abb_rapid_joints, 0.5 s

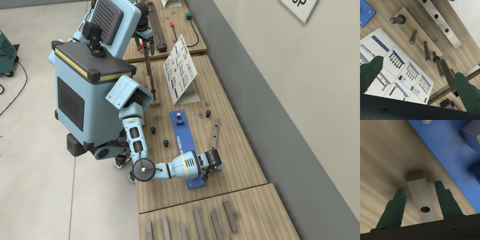R joints -36 49 67 95 82 -82 -61, 183 -696 27, 20 6 -98, -48 88 -4, 46. L joints 148 6 -81 92 -57 99 -89, 363 -45 378, 0 0 -100, 0 100 0, 110. Torso joints 408. Base. Camera -244 -848 1088, 43 38 -82, 67 -75 0
T_ROB_R: MoveAbsJ [-36.1,49.3,67.0,95.3,81.8,-82.0,-61.2], vmax, fine, tool0;
T_ROB_R: g_MoveTo 45.9;
T_ROB_L: MoveAbsJ [148.4,5.9,-81.4,91.9,-57.4,99.3,-88.7], vmax, fine, tool0;
T_ROB_L: g_MoveTo 110.0;
Set_torso [408.0];
Set_base [0.0,0.0,0.0];

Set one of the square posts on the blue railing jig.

T_ROB_R: MoveAbsJ [-37.4,51.1,75.2,103.6,88.0,-92.2,-54.9], vmax, fine, tool0;
Set_base [0.1,0.1,0.0];
